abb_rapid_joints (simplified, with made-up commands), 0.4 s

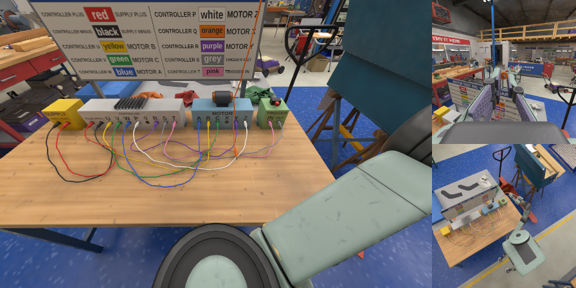R joints 67 115 -8 73 92 -77 8, 609 -157 735, 92 39 10, 39 -92 0, 11. Torso joints 588. Base. Head 0 46. Camera 236 0 478, 69 0 -72, 0 -100 0
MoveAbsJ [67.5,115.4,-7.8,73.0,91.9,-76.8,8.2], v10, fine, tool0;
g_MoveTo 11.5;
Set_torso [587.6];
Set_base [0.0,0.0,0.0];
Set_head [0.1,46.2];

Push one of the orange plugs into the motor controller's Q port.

MoveAbsJ [69.4,115.2,-5.4,72.6,92.3,-76.9,7.5], v80, fine, tool0;
g_MoveTo 0.0;
Set_base [-0.1,0.0,0.0];
Set_head [0.3,46.2];
